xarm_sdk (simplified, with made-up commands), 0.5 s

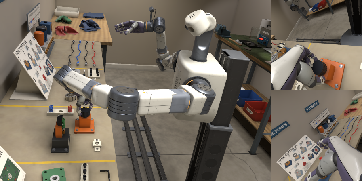R 427 -377 367, 79 50 -35, 54 -84 5, 96, tips 15 -12 123, 21 106 124, 4 106 125, -13 107 122, -28 104 102. L 541 102 91, 0 1 -100, 55 83 1, 33, tips 15 -14 125, 15 -80 126, 6 -44 74, -10 -40 66, -22 -40 58. Base. Camera 362 1142 724, -4 -90 -44, -99 -1 11
right.set_servo_cartesian([427.1, -376.6, 367.1, 171.7, -69.2, 40.8])
right.set_gripper_position(850)
right.move_thumb(14.9, -12.0, 123.1)
right.move_index(21.1, 105.7, 124.2)
right.move_middle(3.9, 106.3, 125.3)
right.move_ring(-12.6, 106.7, 121.6)
right.move_little(-28.2, 104.4, 102.2)
left.set_servo_cartesian([540.8, 102.2, 91.0, 179.5, -0.1, 146.6])
left.set_gripper_position(289)
left.move_thumb(15.4, -14.2, 124.6)
left.move_index(15.0, -79.9, 125.8)
left.move_middle(6.4, -43.8, 74.0)
left.move_ring(-9.7, -40.4, 65.7)
left.move_little(-21.5, -39.5, 58.4)
base.move(0.0, 0.0, 0.0)

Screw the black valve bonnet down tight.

right.set_servo_cartesian([427.2, -376.9, 367.2, 171.7, -69.2, 40.7])
left.set_servo_cartesian([540.6, 101.4, 91.9, 180.1, 0.0, 202.7])
left.set_gripper_position(286)
left.move_thumb(15.3, -14.7, 124.6)
left.move_index(14.9, -79.9, 125.9)
left.move_middle(6.4, -43.8, 74.1)
left.move_little(-21.5, -39.6, 59.3)
base.move(0.0, -0.1, 0.0)
